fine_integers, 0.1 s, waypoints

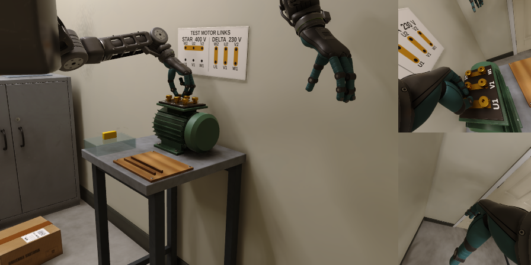R 629 -70 277, 3 3 -100, -7 -100 -3, 96, tips 15 -12 123, 21 106 124, 4 106 125, -13 107 122. L 549 542 188, 1 -1 -100, -66 75 -1, 14, tips 26 -38 120, 22 -63 124, 6 -71 125, -10 -40 66. Base. Camera 31 -580 370, 46 85 -26, 88 -47 2
62918,-6984,27679,-31120,1083,-513,9600,1493,-1205,12306,2112,10567,12423,394,10634,12532,-1255,10670,12162,54927,54208,18826,-10985,29372,-129,1358,2559,-3797,12028,2196,-6255,12350,645,-7055,12533,-986,-4029,6588,0,0,0

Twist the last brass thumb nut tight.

62873,-6711,27689,-31105,1083,-512,9600,1492,-1200,12307,2112,10562,12425,393,10631,12533,-1256,10666,12164,54747,55119,19003,-10938,29404,104,6167,-517,164,12008,2586,-8050,12621,610,-7098,12585,-985,-4029,6599,22,6,-5
